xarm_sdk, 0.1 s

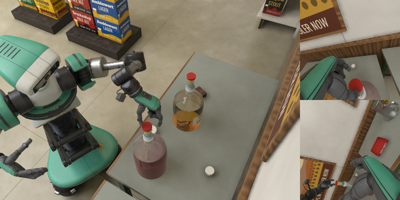R 492 -136 424, 12 98 17, 94 -6 -34, 96, tips 15 -12 123, 21 106 124, 4 106 125, -13 107 122, -28 104 102. L 613 286 399, 23 -21 -95, -69 -73 0, 37, tips 14 -11 125, 15 -82 126, 6 -44 74, -10 -40 66, -22 -39 59. Base. Camera 1092 7 1252, -53 32 -79, 57 82 -5
right.set_servo_cartesian([492.1, -136.1, 424.3, -62.6, -67.8, -32.7])
right.set_gripper_position(850)
right.move_thumb(15.0, -12.0, 123.1)
right.move_index(21.1, 105.6, 124.2)
right.move_middle(4.0, 106.3, 125.3)
right.move_ring(-12.5, 106.7, 121.6)
right.move_little(-28.1, 104.4, 102.2)
left.set_servo_cartesian([613.4, 285.8, 398.9, -179.8, -18.3, -43.5])
left.set_gripper_position(328)
left.move_thumb(14.3, -10.9, 124.9)
left.move_index(15.1, -82.1, 125.8)
left.move_middle(5.7, -43.8, 74.4)
left.move_ring(-9.8, -40.1, 65.7)
left.move_little(-21.7, -39.2, 59.4)
base.move(0.0, 0.0, 0.0)

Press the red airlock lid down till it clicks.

right.set_servo_cartesian([492.9, -136.3, 423.6, -62.6, -67.7, -32.7])
left.set_servo_cartesian([607.1, 279.5, 393.0, -180.2, -23.6, -43.9])
left.set_gripper_position(329)
left.move_thumb(14.9, -11.0, 124.8)
left.move_index(15.2, -82.3, 125.8)
left.move_middle(5.7, -43.8, 74.5)
left.move_little(-21.5, -39.1, 59.5)
base.move(0.1, -0.1, 0.0)
